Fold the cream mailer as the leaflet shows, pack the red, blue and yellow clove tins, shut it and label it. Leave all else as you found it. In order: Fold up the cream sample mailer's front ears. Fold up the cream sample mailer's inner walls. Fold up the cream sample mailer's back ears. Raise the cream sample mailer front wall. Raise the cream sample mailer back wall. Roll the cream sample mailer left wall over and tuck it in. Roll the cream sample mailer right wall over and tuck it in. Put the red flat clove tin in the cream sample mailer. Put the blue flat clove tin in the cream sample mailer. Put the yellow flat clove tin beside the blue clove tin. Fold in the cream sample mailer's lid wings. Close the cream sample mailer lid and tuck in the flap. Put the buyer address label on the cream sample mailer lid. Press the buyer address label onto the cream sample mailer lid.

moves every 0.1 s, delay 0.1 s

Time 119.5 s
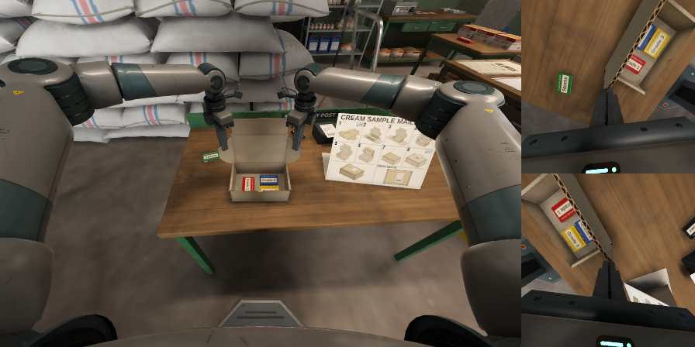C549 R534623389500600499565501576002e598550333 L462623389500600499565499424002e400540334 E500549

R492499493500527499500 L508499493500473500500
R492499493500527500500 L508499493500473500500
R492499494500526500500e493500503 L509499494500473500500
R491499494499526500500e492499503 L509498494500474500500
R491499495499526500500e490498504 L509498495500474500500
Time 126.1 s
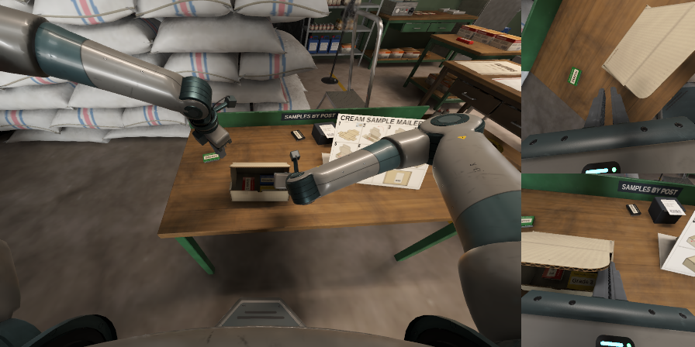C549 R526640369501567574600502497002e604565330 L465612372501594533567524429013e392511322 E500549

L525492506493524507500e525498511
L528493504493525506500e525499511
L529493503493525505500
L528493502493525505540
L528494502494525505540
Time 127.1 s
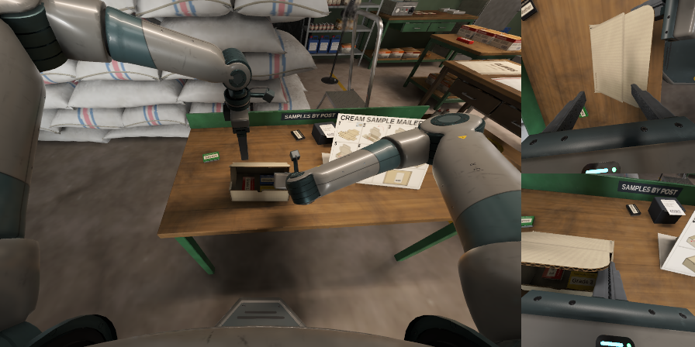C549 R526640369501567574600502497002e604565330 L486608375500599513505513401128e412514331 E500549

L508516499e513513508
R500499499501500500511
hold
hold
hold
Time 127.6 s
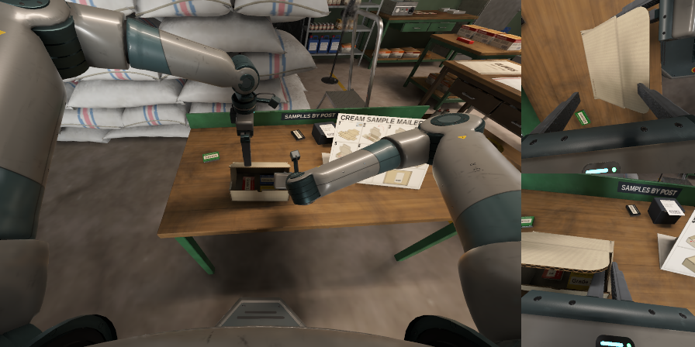C549 R526640369501567574600502497013e604565330 L488612375500599510500510401128e415516333 E500549

R499496496499500500500
R500487488497500500500
R504477480494499500500
R514468474487497500500e525462490
R526465478482495500500 L500502497
R536470492477494503500 L500509492500500500500
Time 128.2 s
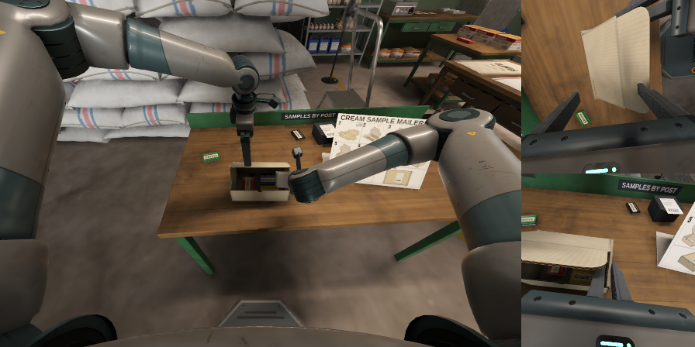C549 R528633363500573568600502499013e610556327 L488612375500599510500510401128e416516333 E500549

R539477511476494506500 L499516488
R532487531476495509500 L499523484499500501500
R519494546476495511500 L498526484499501501500
R506500556476496511500 L499525485
R497504562477496512500 L498525485499500500500
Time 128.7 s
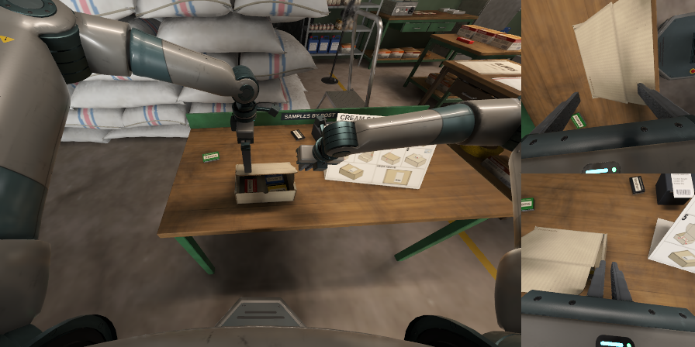C549 R539627369489589544599510505013e625545317 L488618372500600509500509400128e414519334 E500549

R488508562478496512500e468511524 L498525486499500500500e503512505
R481513560480497513500e457522531 L498525486498500500500e503513505
R472517556482498514500e447530534 L499524488e504513505
R464521551483498514540 L499524488e503515505
R454527542486499513540 L499525489499500500500e504516505
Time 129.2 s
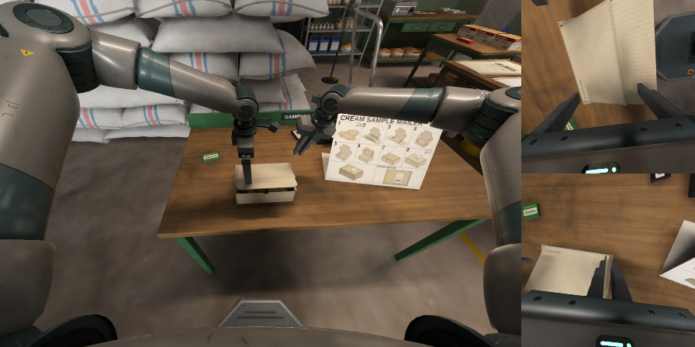C549 R535632395470595512595530503015e609552327 L488629366500600507500507400128e415525336 E500549

R446531531489499510540 L499526490498500500500
R439537515493499506540 L499527490
R437540502497500503530 L499527491498501500500
R442545489 L499527492498501500500
R452546482e468527504 L499526493497501500500
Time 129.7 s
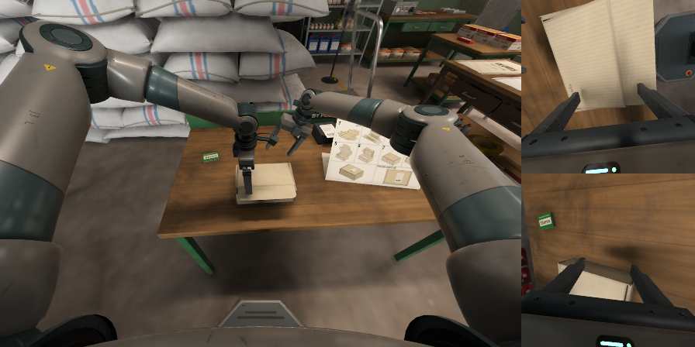C549 R516644406459591499591541500100e589564335 L488639362500600504500504400128e416530337 E500549

R468539478 L500519495498500500500
R482528480
R492515485
R497506491
hold
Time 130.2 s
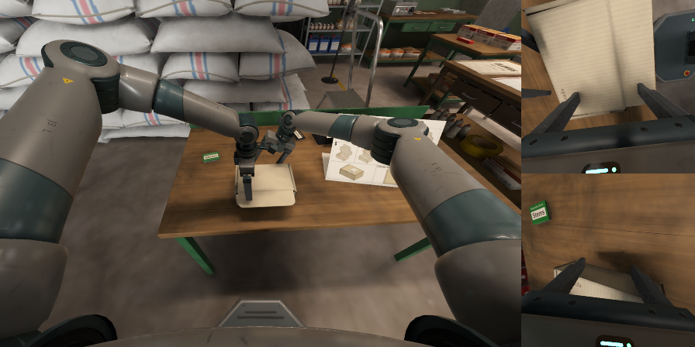C549 R503658399459591500591541499100e583572336 L488646361500600501500501400128e417535338 E500549

hold
hold
hold
R496499493500497500500 L499506491500497500500
R492499488500495500500 L498512484501495500500
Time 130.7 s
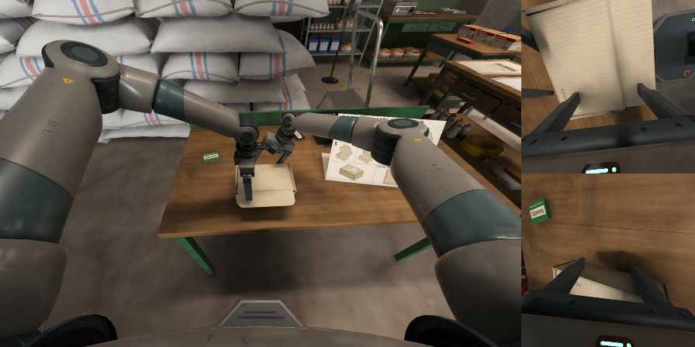C549 R503659398459591500591541500100e583572336 L488646361500600502500502400128e417535338 E500549

R491499487500495500500 L497516483507495501500
L497515488514497501500e503502501
L499513494519499501500e504509502
L499514496521500501500e504514503
L499515498520500501500
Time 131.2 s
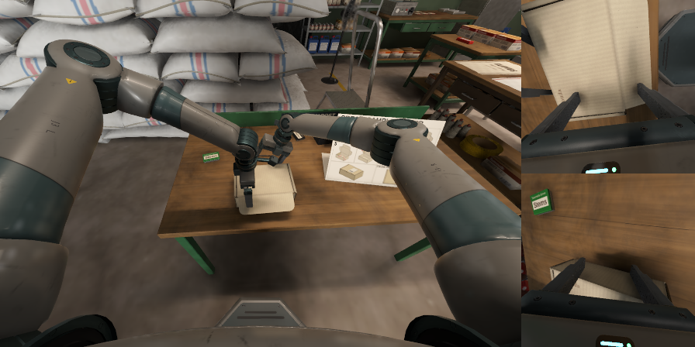C549 R500659396459591498591541504100e583572336 L487650357499599516505516401128e418535339 E500549

L499515498519500501500
L500510491513500500500
L501504483
L501501479501501500500
L501499478497501500500
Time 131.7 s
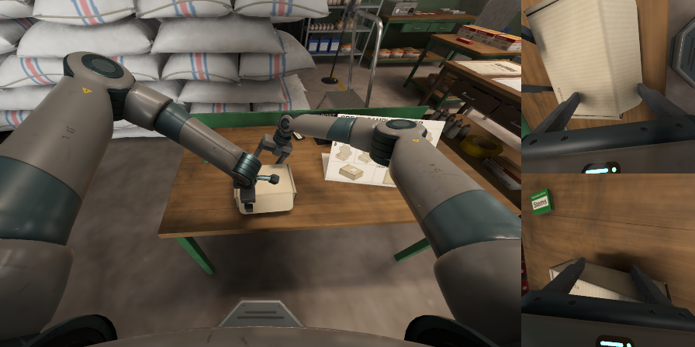C549 R500659396459591498591541504100e582573336 L487653354498594535505535406128e420540340 E500549

R500498499
L500499493497500500500
L500499504
L499499512
L499495516e498494499
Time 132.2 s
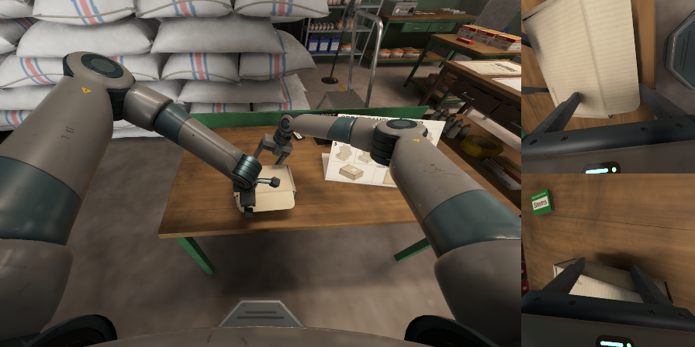C549 R500659396459591498591541504100e582572336 L488653351498595531504531405128e420540340 E500549

L499490517e498490498
R499499498500500500500 L500484518499500499500e496485497
L500480519497500499500
L500479521496499499500
L499482521496499500492
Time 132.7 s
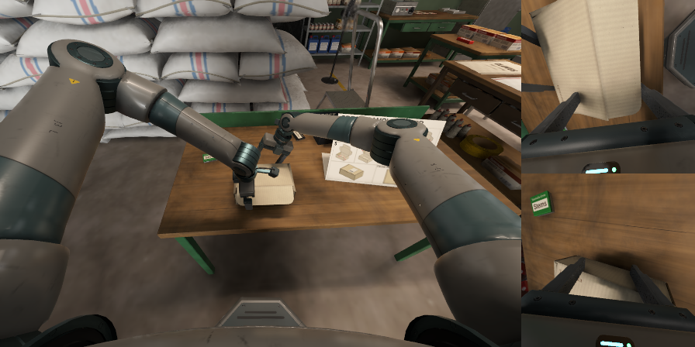C549 R501659397459591499591541504100e582572336 L487648356499596529503529404128e419535339 E500549

L499485521
L499490520500499500484
L499493520502499500500
L499500516502499500490
L499501516504499500490
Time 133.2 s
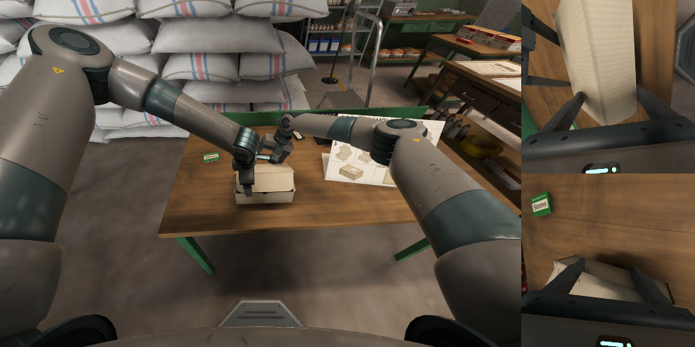C549 R501659397459591499591541504100e582572336 L487642364498595531503531405107e418530338 E500549

L499502513506499500490
R498500495 L499501509505499500490
L500502505502499500490
L500502502499500499490
L500503499497500499490
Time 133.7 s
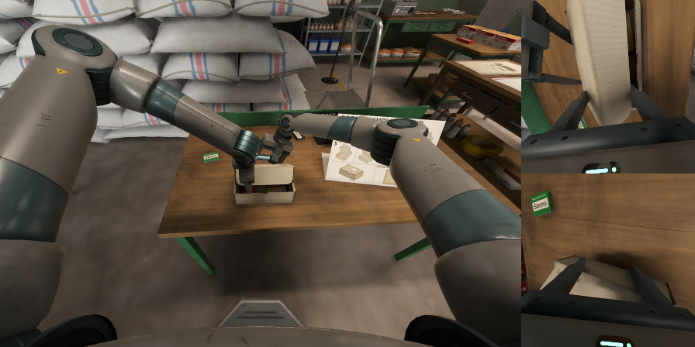C549 R501659396459591499591541504101e583572336 L487641369498592540504540409086e418531338 E500549

L500504497497500499490
hold
L500506494495500500492
hold
hold
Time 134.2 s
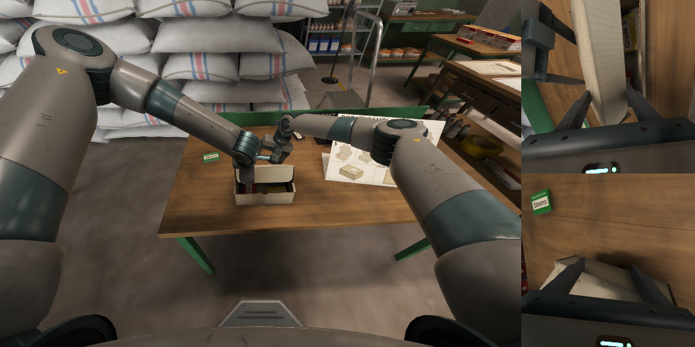C549 R500659396459591498591541504100e583572336 L487641369498591541504541409076e418531338 E500549

hold
L499504497496500499490
L499504497496500499490
L499503497497500499508
hold
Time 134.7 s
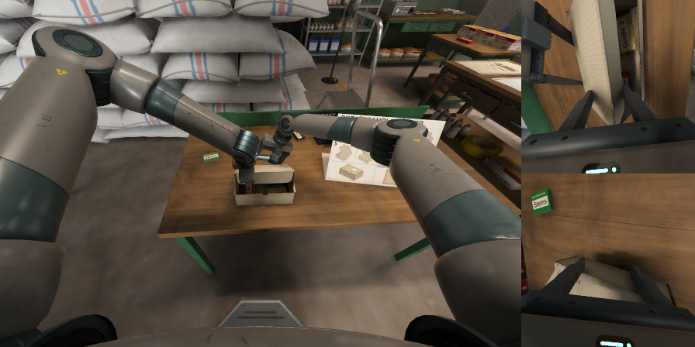C549 R500659396459591498591541504100e583572336 L487641368499592539504539408072e418531338 E500549

hold
L500500500499499500497
hold
hold
L500499499500500500500
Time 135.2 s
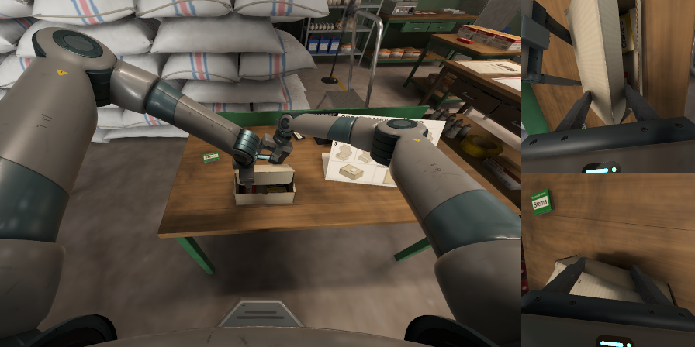C549 R500659396459591498591541504100e583572336 L487642368498592538504538408074e418531338 E500549

hold
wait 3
L500500498499501500497
L500500497496502500500
R503498502500501500500 L500503495490502500500
R507498506500502500500 L500506493484501499500
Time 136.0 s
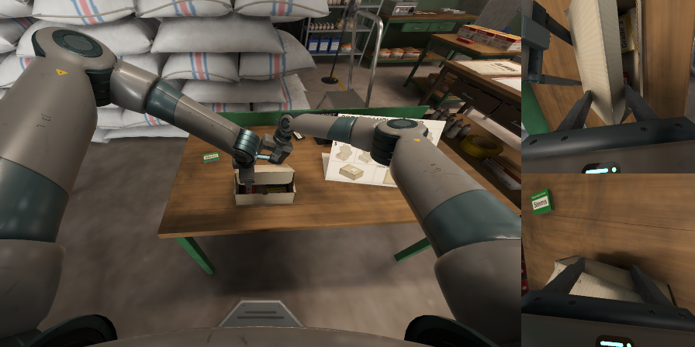C549 R500659396459591498591541504100e583572336 L487642368498593538503538407072e418531338 E500549

R510497511 L500509492479500499500
R512496515 L501510492477500499515
R512495515 L501510490478500499500
R513494513 L502510487480500498517
R510495507 L501512485485500498500
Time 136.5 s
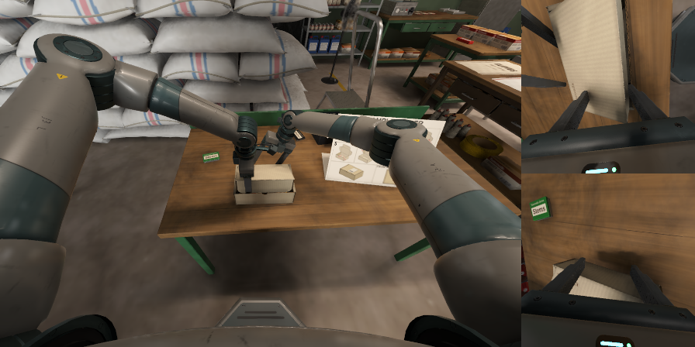C549 R504658400459591499591541502100e582572336 L487644366499599514503514401087e417534338 E500549

L501512485491500499508e501513502
L500512487495500500500
L500512490
hold
hold
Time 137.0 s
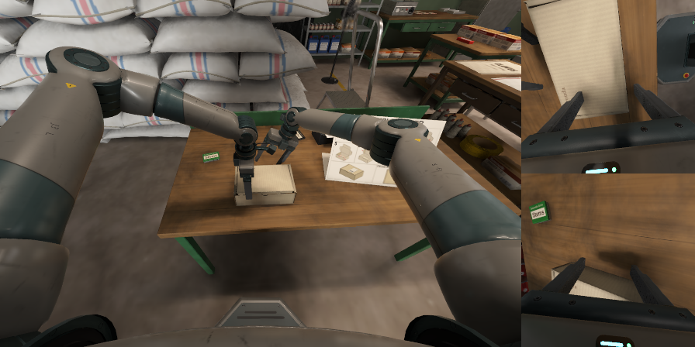C549 R506656402459591499591541503100e583572336 L487649361500600501503501400112e417538339 E500549

hold
hold
R500478505 L498482496499498500500
R501458508e495477505 L496464495499494500500
R507442501501500498500 L491454494499488500500
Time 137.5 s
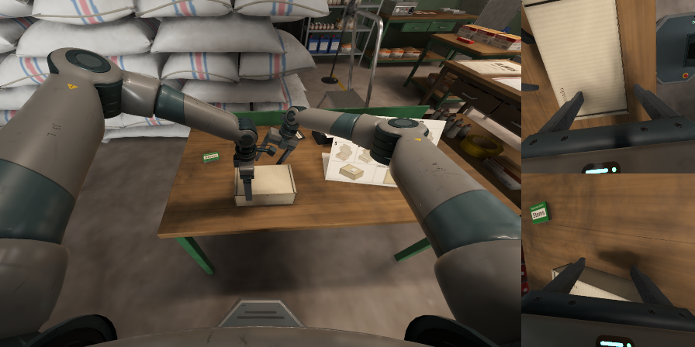C549 R506652403459591499591541502100e582570336 L487646360500600500505500400112e416536338 E500549

R515442485501500495500 L488458492500482500500
R524454466500501493500 L485468491500478500500
R530467453500501491460 L485475491500477500460e484481491
R533478444499501491460e545468485 L485479492500476500460e487484492
R535483439500501490460 L484481492499476500460e488485492
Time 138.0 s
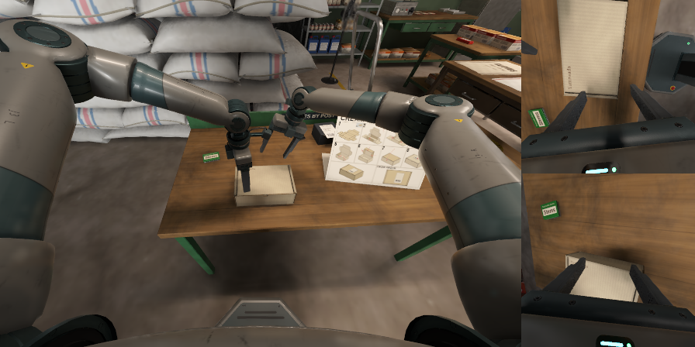C549 R515635392467595500595533502068e597554333 L481633358500600501532500405072e409526334 E500549

R535485437499501490462 L484482491499476500460e487486492
R535486436499500490500 L484482491500476500460
R535487436499500490500 L484483491500476500487
R535487437499500490500 L484484492500476500500
R535487437499501490500 L484484492500476500500
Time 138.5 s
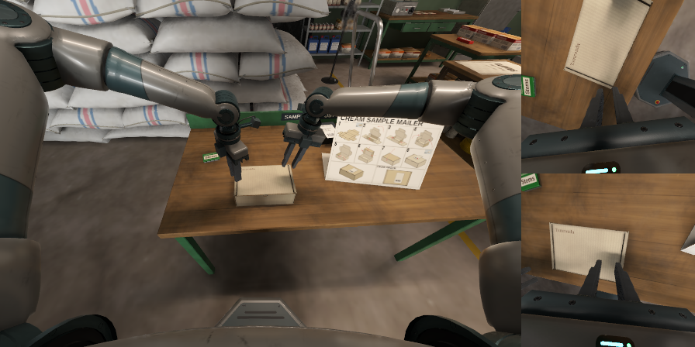C549 R529630368480598501598520501030e613543325 L475626355500600500562500421020e403520331 E500549

R535486437499501490500e526480480 L484484492500476500500
R535486437499501490500e525478479 L484483491500477500500
R535487437499501489500 L484484491500478500500e490487490
R535486437499501489500 L489488493500484500500
R534487440499500490500 L493493496
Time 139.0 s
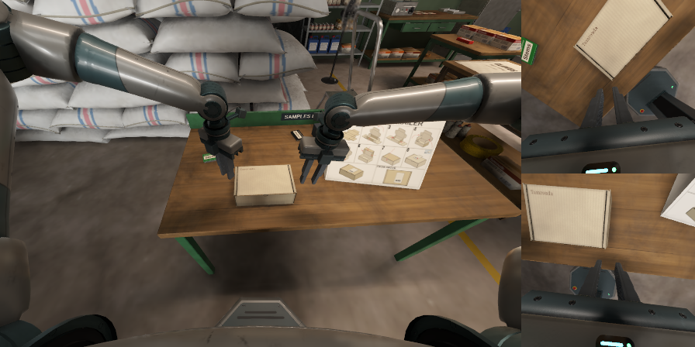C549 R542624344494600501600506499030e624534316 L469620352500600501583500444020e397514326 E500549

R524490456499500493500
R514495475 L499499499
hold
hold
hold
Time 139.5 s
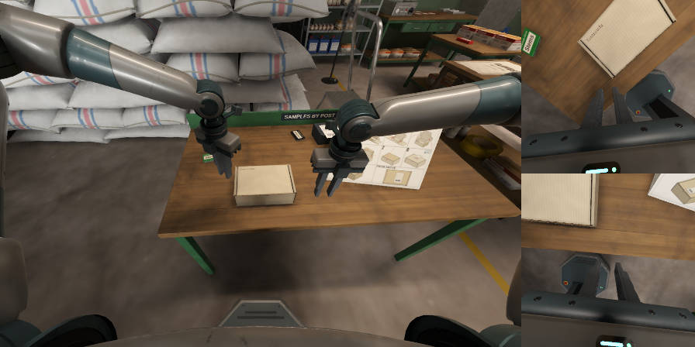C549 R549622333500600500600500499030e628532312 L469619352500600500584500446020e396514326 E500549

hold
hold
hold
L499499498
hold
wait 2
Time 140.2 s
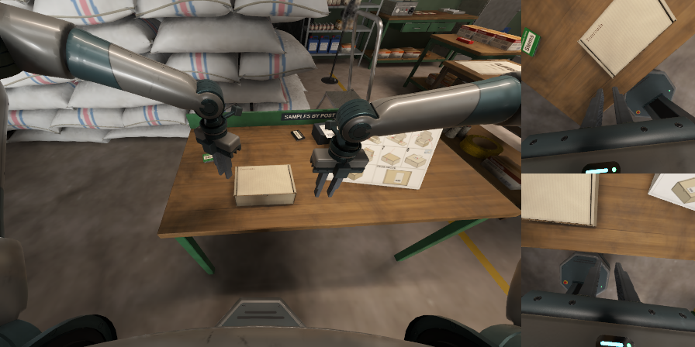C549 R549622333500600500600500499030e628532312 L468619352500600500584500446020e396514326 E500549

hold
B501498500
L500499499 B506490501
B513480503
B520469506
L505500501499500501500 B526459507
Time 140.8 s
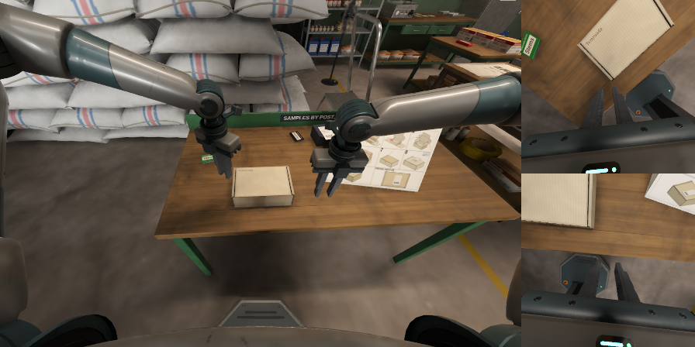C549 R549622333501600500600499499030e629532313 L469619353501600501584500446020e398514327 E500549

B531451507
B535446508
B537444509
B537443510
L498499499 B536444509
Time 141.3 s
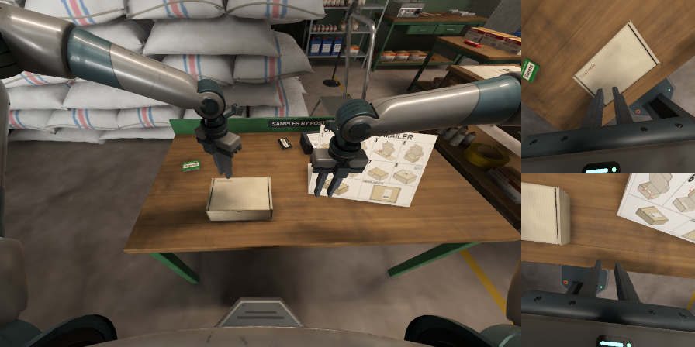C549 R548622333500600500600500499030e627532312 L469619352500600500584500446020e397514326 E500549

B533448508
B530453507
B525461506
B519470505
B512481503
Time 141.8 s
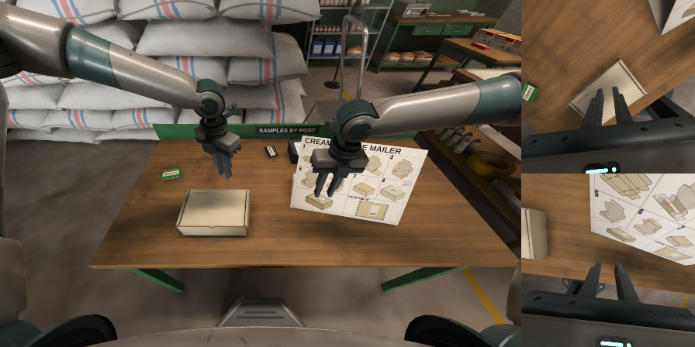C549 R548622332500600500600500499030e625532310 L468619352500600500584500446020e394514324 E500549

hold
hold
hold
L511504507499497493500 B501499500
L526510517497494486500
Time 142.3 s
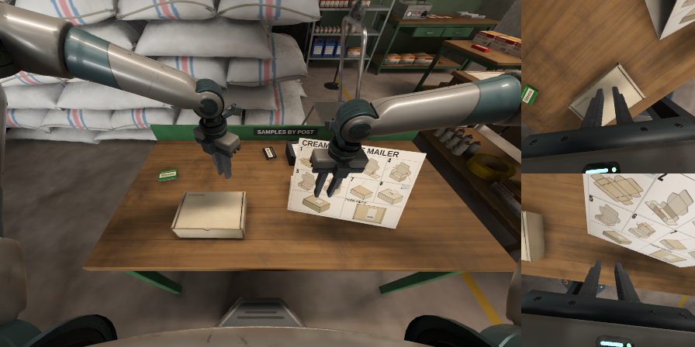C549 R549621333500600500600500499030e629532313 L469619352501600500584499447020e397514327 E500549

L536514525496491480500
L538515526496490477500
L536513524496489476500
L535512523497489476500e490542506
L535511524496489476500
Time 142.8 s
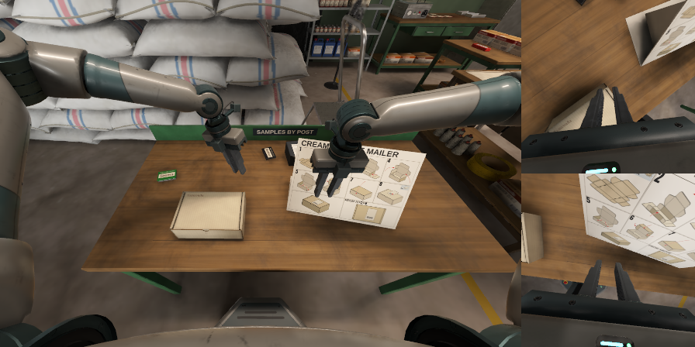C549 R549622333500600500600500499030e628532312 L482624360527596496587474457020e393526328 E500549

L536511525497490476500
L535511526496490476500
L535511525497490476500
L534510525496489476500
L533509524496489476500
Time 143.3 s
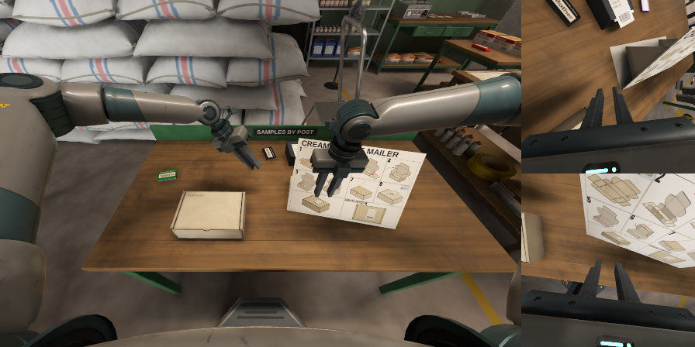C549 R549622333500600500600500499030e628532312 L496629371556583496579445471020e389544330 E500549

L533508524496489476500
L533509525497489477500e506559498
L533509525497489477500e510561497
L533508526497489476500e514564495
L533508526496489476500
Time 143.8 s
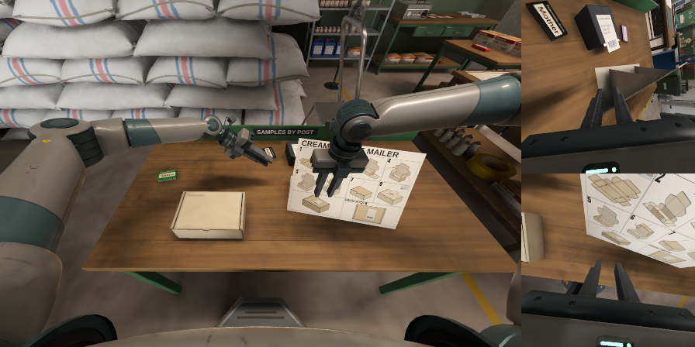C549 R549622333500600500600500499030e628532312 L511634382581558502558420487020e391572329 E500549

L533508526496489476500
L532509527496489476500
L533509527496489476500
L533509528497489476500
L531508527497490478500e551568481
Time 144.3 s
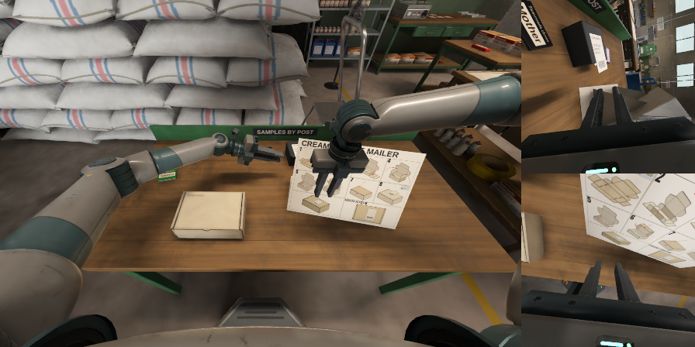C549 R549622333500600500600500499030e628532312 L523637392594533511533406498020e399594326 E500549

L522506519497492484500
L512503510
L504500503
hold
hold
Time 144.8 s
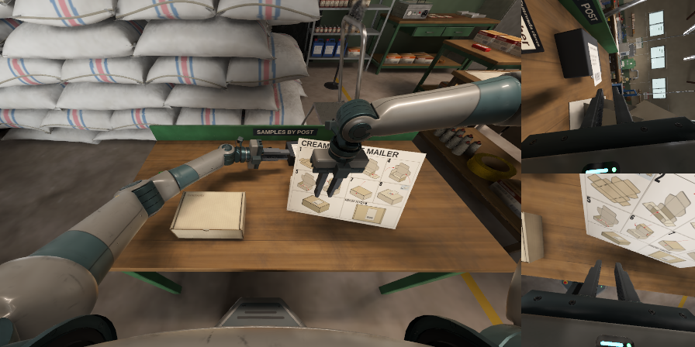C549 R548622333500600500600500499030e628532312 L529639398597517518517401504020e412611321 E500549

hold
L505510500
L510521502
L517528503e538520495
L522526504e542517497
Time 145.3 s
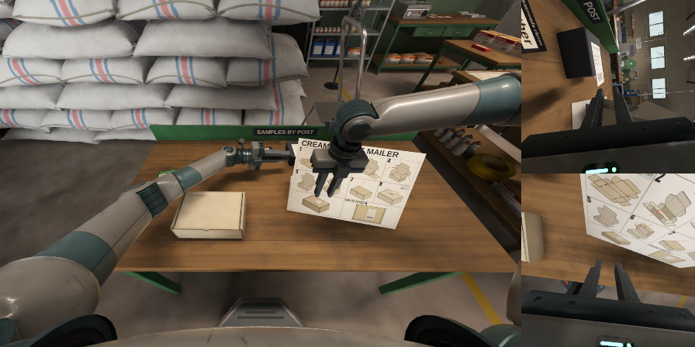C549 R549622333500600500600500499030e628532312 L531643399597517518517401503020e414613320 E500549

L525519504e541512499
L526512504e538504503
L525507504e534500505
L522503503e529498505
L515500502e520497504
